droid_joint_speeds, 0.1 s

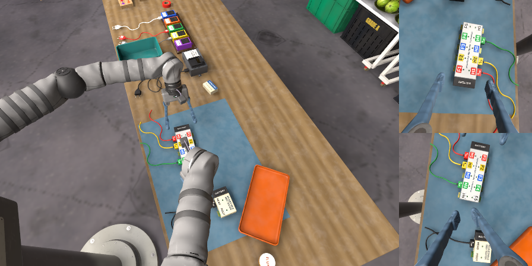R joints 96 12 -111 71 -87 70 -67, 613 33 97, 2 30 -95, 99 15 6, 29. L joints 79 32 -83 46 -107 102 -123, 671 272 71, -8 -37 -93, -98 22 0, 104. Camera 515 -240 871, 22 46 -86, 89 -46 -2

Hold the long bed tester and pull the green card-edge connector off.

[0.01, -0.73, -0.16, -0.77, 0.02, 0.70, -1.61, 0.77, 0.00, 0.01, 0.00, 0.02, 0.00, 0.00, 0.01, 0.16]
